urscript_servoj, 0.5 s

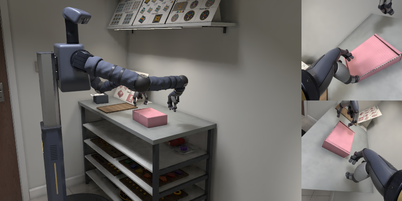R joints 66 38 -68 62 105 -71 -74, 618 -217 989, 5 0 -100, 5 100 0, 34, tips 15 22 124, 23 71 125, 6 71 125, -10 40 65, -21 39 59. L joints 39 17 -61 112 6 -101 67, 488 25 980, 3 1 -100, -99 -10 -3, 62, tips 15 -8 124, 24 -86 125, 6 -85 126, -10 -40 66, -22 -39 60. Torso joints 810. Base. Camera -213 -1735 1457, 40 89 -23, 91 -41 0
servoj([1.1546, 0.6637, -1.1878, 1.0803, 1.8346, -1.2430, -1.2979]) # right
rq_move(165) # right
set_thumb([0.015, 0.022, 0.124]) # right
set_index([0.023, 0.071, 0.125]) # right
set_middle([0.006, 0.071, 0.125]) # right
set_ring([-0.010, 0.040, 0.065]) # right
set_little([-0.021, 0.039, 0.059]) # right
servoj([0.6736, 0.2911, -1.0575, 1.9623, 0.1127, -1.7643, 1.1678]) # left
rq_move(91) # left
set_thumb([0.015, -0.008, 0.124]) # left
set_index([0.024, -0.086, 0.125]) # left
set_middle([0.006, -0.085, 0.126]) # left
set_ring([-0.010, -0.040, 0.066]) # left
set_little([-0.022, -0.039, 0.060]) # left
set_torso([0.810])
set_base([0.000, 0.000, 0.0000])

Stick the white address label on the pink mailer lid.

servoj([1.1549, 0.6656, -1.1873, 1.0828, 1.8332, -1.2453, -1.2970]) # right
rq_move(160) # right
set_thumb([0.015, 0.021, 0.125]) # right
set_index([0.023, 0.072, 0.125]) # right
set_middle([0.006, 0.073, 0.125]) # right
servoj([0.6729, 0.2920, -1.0578, 1.9651, 0.1118, -1.7654, 1.1685]) # left
rq_move(90) # left
set_thumb([0.015, -0.009, 0.124]) # left
set_index([0.024, -0.085, 0.125]) # left
set_middle([0.006, -0.084, 0.126]) # left
set_little([-0.021, -0.039, 0.060]) # left
set_base([-0.001, 0.000, 0.0033])
